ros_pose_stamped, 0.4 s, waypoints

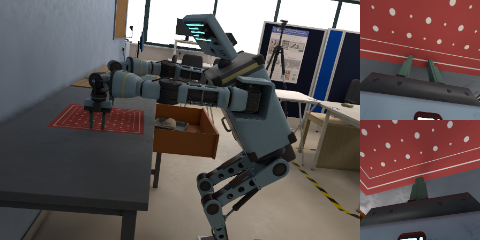R 714 -206 200, 2 1 -100, 100 1 2, 0. L 714 177 184, 0 0 -100, -100 -1 0, 38. Base. Camera 476 1452 618, -10 -96 -27, -99 6 13
right_pose: {position: {x: 0.7135, y: -0.2062, z: 0.1997}, orientation: {x: 0.704, y: 0.710, z: 0.008, w: 0.003}}
right_gripper: {position: 0.0000}
left_pose: {position: {x: 0.7143, y: 0.1774, z: 0.1843}, orientation: {x: 0.711, y: -0.703, z: -0.001, w: 0.002}}
left_gripper: {position: 0.0381}
base: {forward: 0.0000, left: 0.0000, turn_left: 0.000}

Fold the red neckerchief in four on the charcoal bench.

right_pose: {position: {x: 0.7138, y: -0.2054, z: 0.1999}, orientation: {x: 0.704, y: 0.710, z: 0.009, w: 0.003}}
right_gripper: {position: 0.0001}
left_pose: {position: {x: 0.7143, y: 0.1774, z: 0.1773}, orientation: {x: 0.711, y: -0.703, z: -0.001, w: 0.002}}
base: {forward: -0.0001, left: -0.0002, turn_left: 0.000}
